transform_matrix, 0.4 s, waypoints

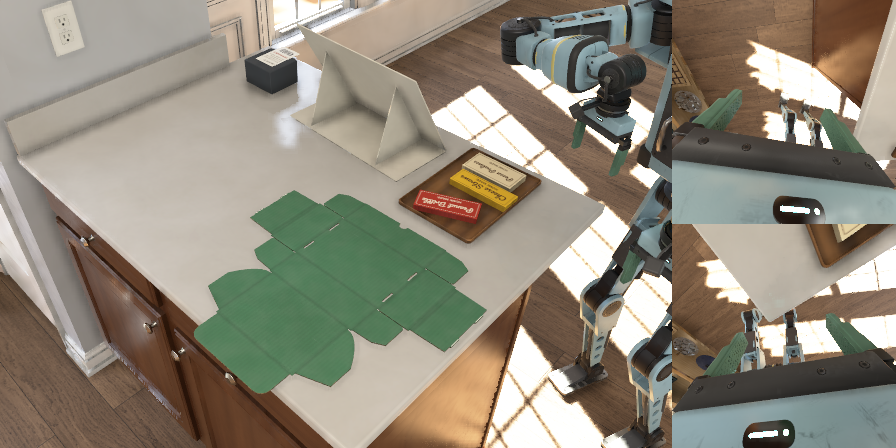R 273 -123 123, 0 0 -100, 0 -100 0, 110. L 530 276 164, 0 0 -100, 0 -100 0, 110. Base. Camera 1324 681 969, -33 -67 -66, -90 44 0
right matrix: 1.000 0.000 0.000 0.273 0.000 -1.000 0.000 -0.123 0.000 0.000 -1.000 0.123; gripper: 0.110
left matrix: 1.000 0.001 -0.001 0.530 0.001 -1.000 0.000 0.276 -0.001 0.000 -1.000 0.164; gripper: 0.110
base: 0.000 0.000 0.000

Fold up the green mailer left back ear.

left matrix: 1.000 0.001 0.000 0.530 0.001 -1.000 0.000 0.275 0.000 0.000 -1.000 0.164
base: 0.038 0.063 -0.070
